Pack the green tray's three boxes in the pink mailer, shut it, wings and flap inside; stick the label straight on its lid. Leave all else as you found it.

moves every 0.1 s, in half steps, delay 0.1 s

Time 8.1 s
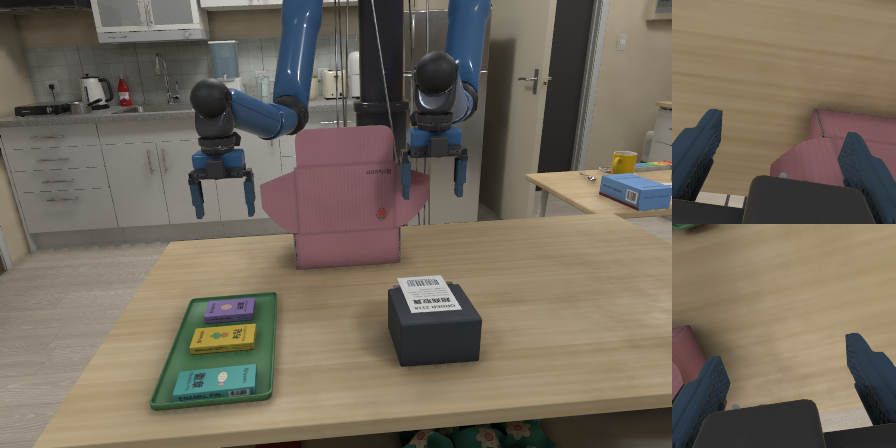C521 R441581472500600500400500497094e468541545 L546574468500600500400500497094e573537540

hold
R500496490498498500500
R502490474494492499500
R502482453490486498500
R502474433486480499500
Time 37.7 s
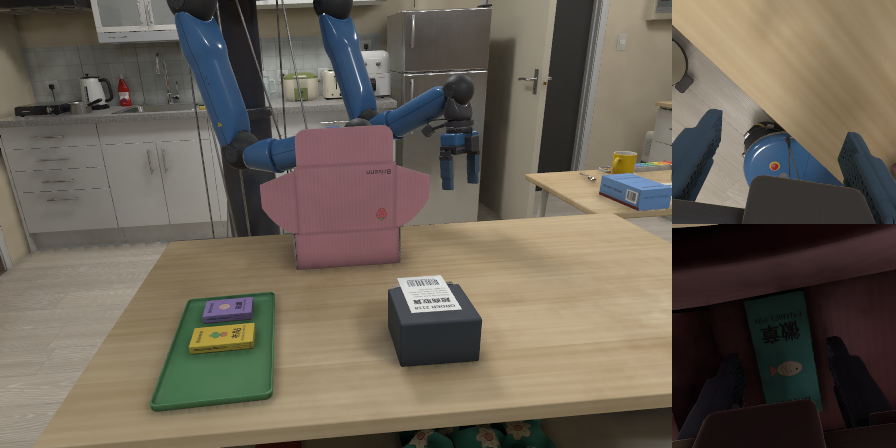C521 R512607490501597475400499492066e438560536 L576588530505599487424495435094e521557592

R500532498
R500524498
R500512500
R500502500
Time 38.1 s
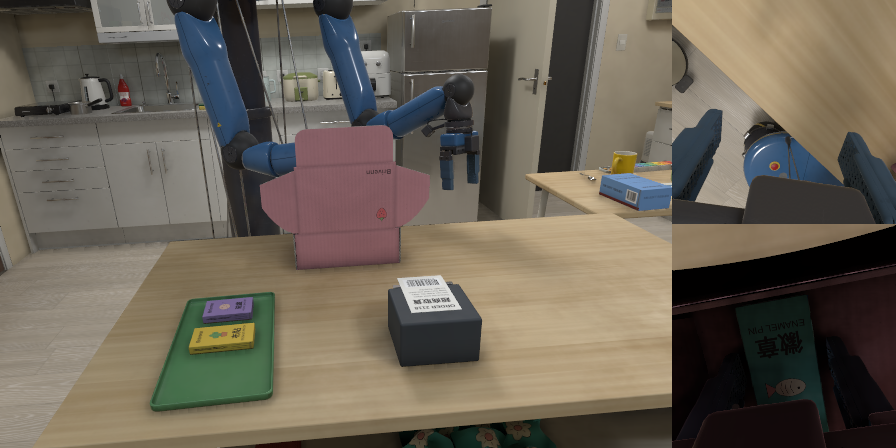C521 R512613489502597475400500492066e438560536 L576588530505599487424495435094e521557592

hold
R500502500500500500475
hold
hold
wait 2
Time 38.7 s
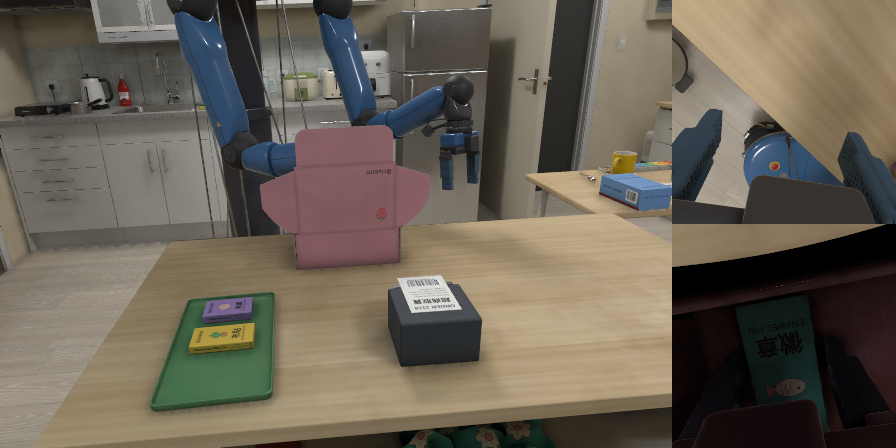C521 R512613489502597474400500492056e438560536 L576588531505599487424495435094e521557592

hold
hold
hold
R500490502
R499478504500500500490
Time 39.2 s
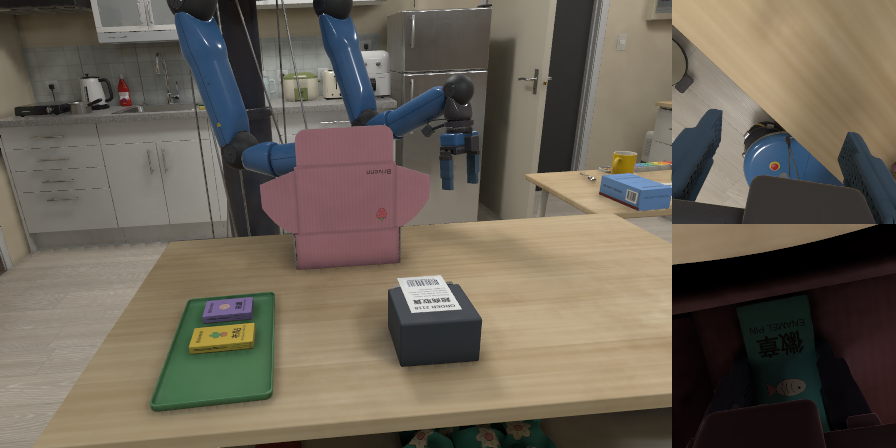C521 R512613489502597474400500492048e438560536 L576588531505599487424495435094e521557592

R498474508
R497482514
R497500512
R498514508500498500500
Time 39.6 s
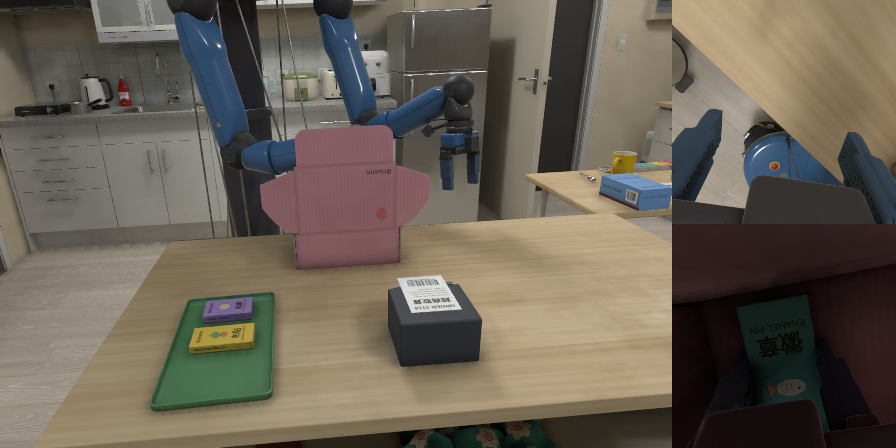C521 R511609491502597474400500492048e437561537 L576588531505599487424495435094e521557592

R499520504
R500520500500500500511
R500512500
hold
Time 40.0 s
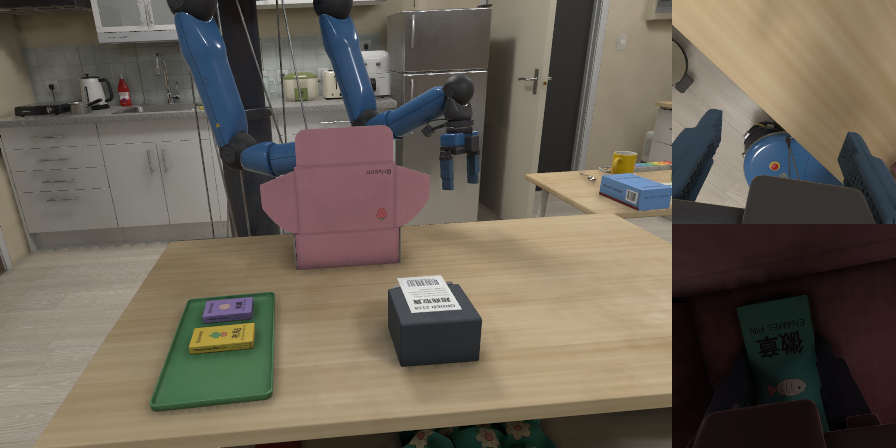C521 R511613492502597474400500492048e436561537 L576588530505599487424495435094e521557592

hold
hold
hold
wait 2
R500480502
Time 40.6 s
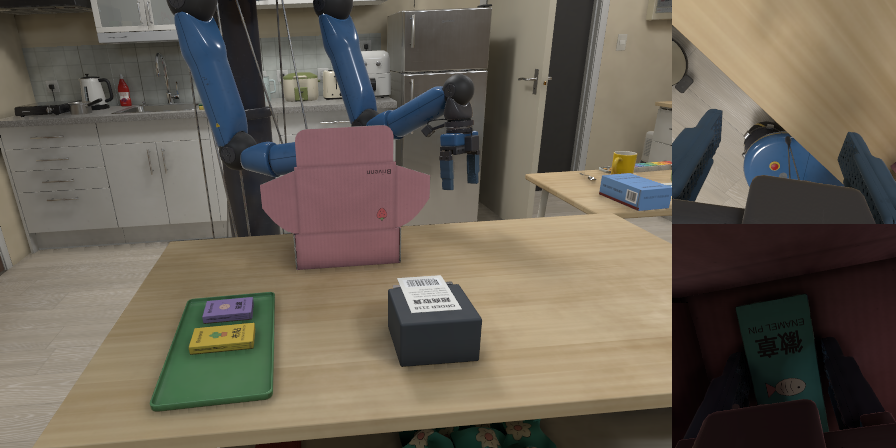C521 R511613492502597474400500492059e436561537 L576588530505599487424495435094e521557592

R499456506
R500434510
R497420516
R481414520501494496500
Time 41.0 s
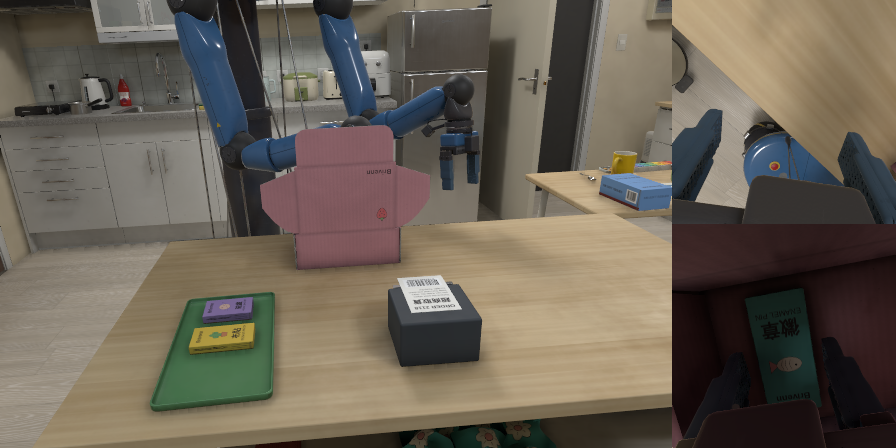C521 R511602494502597474400500491059e437561537 L576588530505599487424495435094e521557592

R462420524502488490512
R439446527505482485500
R418470527508476481500
R406484518506470483500
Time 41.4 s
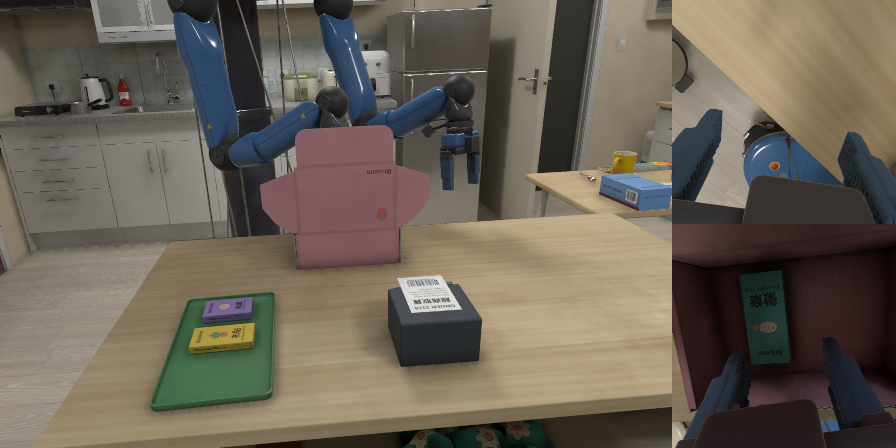C521 R501587499514597478402510481063e428562540 L576588530505599487424495435094e521557592

R400490507505468489500
R400496488500468498500
R404502469497468505500
R408506453495468511500
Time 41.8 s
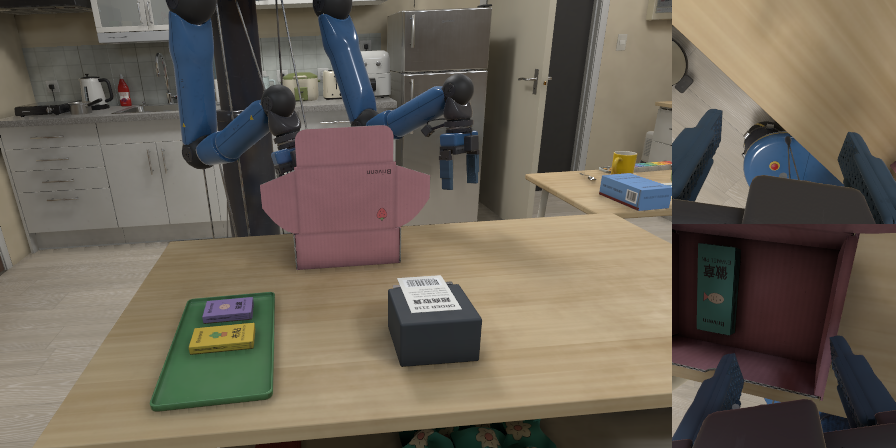C521 R477586497524596485412515455071e407562553 L576588531505599487424495435094e521557592

R408508445495468515500
R406508443492468517500
R409510441490468516500
R414510436491468514500
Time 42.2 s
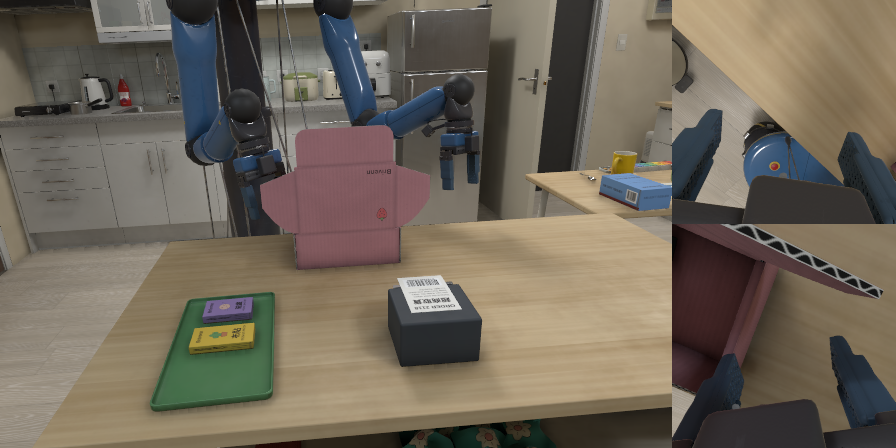C521 R459587487519597486423505436071e409562557 L576588530505599487424495435094e521557592

R422510428493468513500
R434512418494466509500
R446514408493464505500
R462516402494466499500
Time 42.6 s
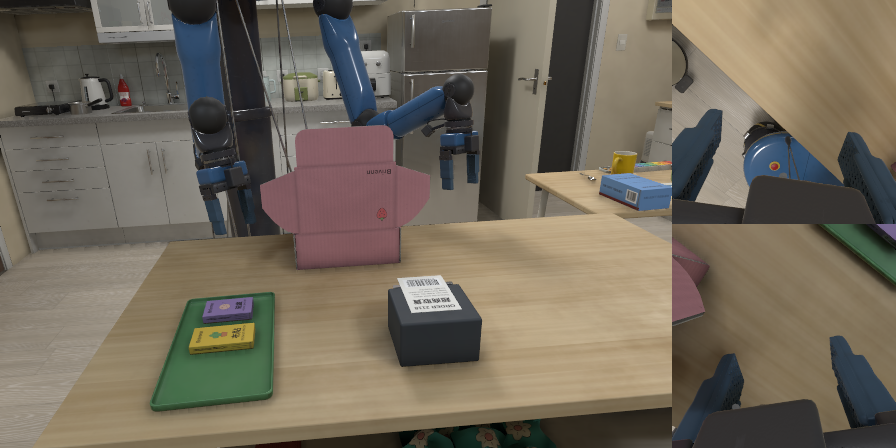C521 R442590468517597485445497417071e417563549 L576588531505599487424495435094e521557592

R477516399495466495500
R490516395496468491500
R498516395499468487500
R504514397499468487500
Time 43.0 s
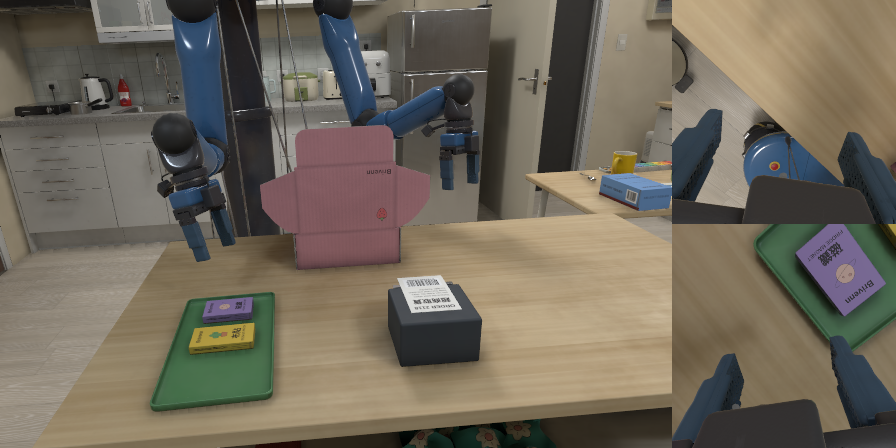C521 R439593448526596488464498407071e418562534 L576588530505599487424495435094e521557592

R506514397499470487500
R506514397499470485500
R504514398499470485500
R505514405499470487500
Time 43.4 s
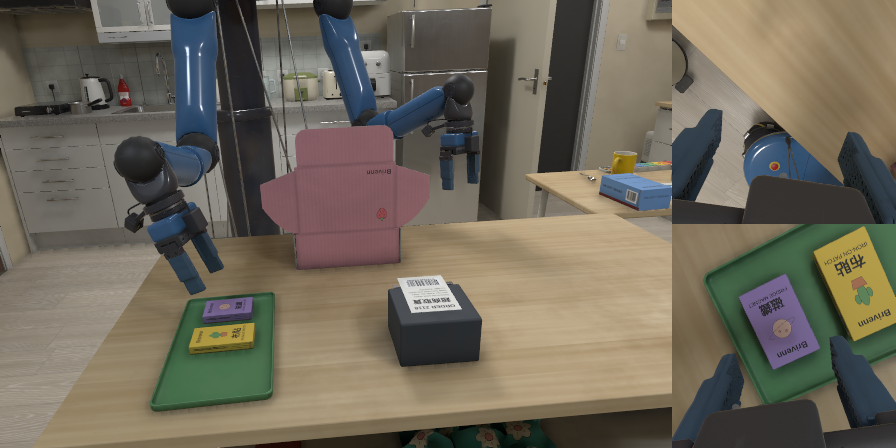C521 R441597426538592496488501401071e418556510 L576588530505599487424495435094e521557592

R503512411499472487500
R504508425498478489500
R504506444497484493500
R503502470498492498500
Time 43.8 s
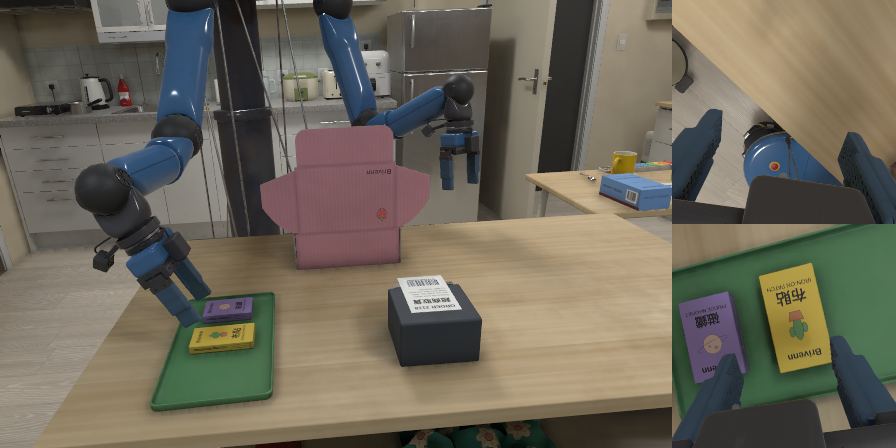C521 R442600408546589504508501400071e416543488 L576588530505599487424495435094e521557592

R500498490
hold
hold
R512510503500500500500
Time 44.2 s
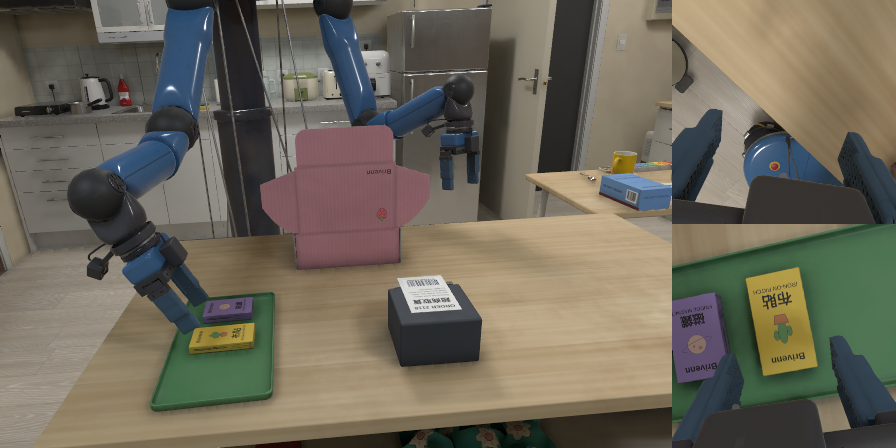C521 R442600406546588505510500400071e416538482 L576588531505599487424495435094e521557592

R528520504500498498500
R540528505
R546534504498496500500
R538532504
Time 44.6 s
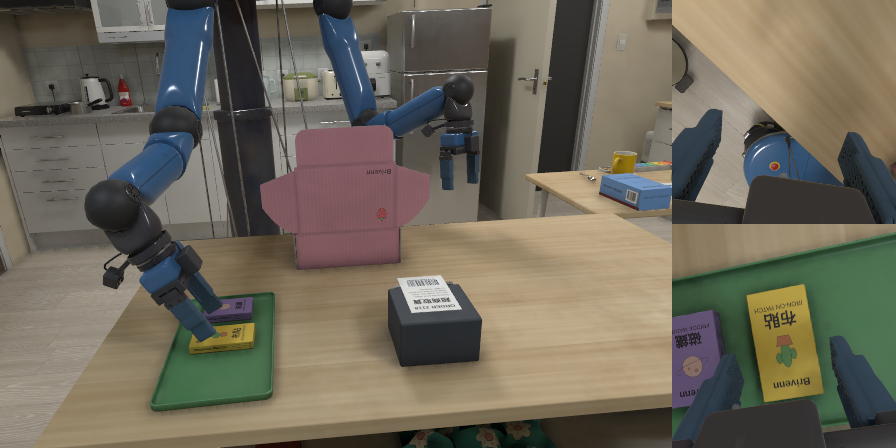C521 R448605406547588505511500401071e418538482 L576588530505599487424495435094e521557592

R526528504
R518526502
R514522501
R508512500
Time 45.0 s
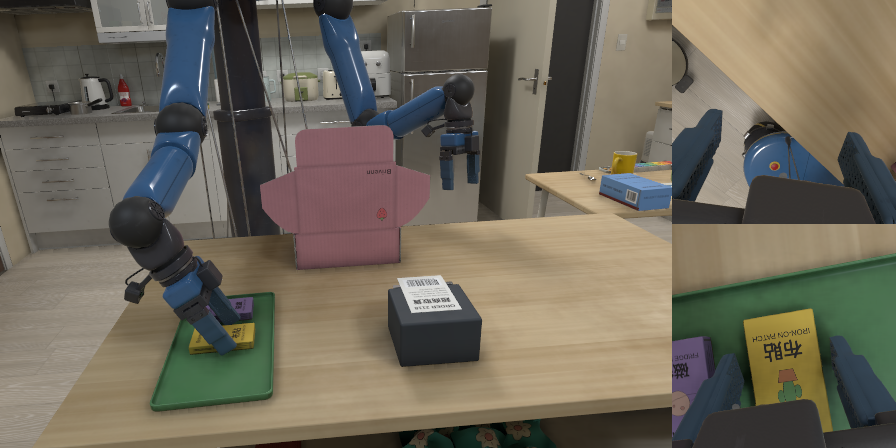C521 R454611407547588506512500401071e421537481 L576588530505599487424495435094e521557592

hold
R500504502
R500504502500500500475
hold
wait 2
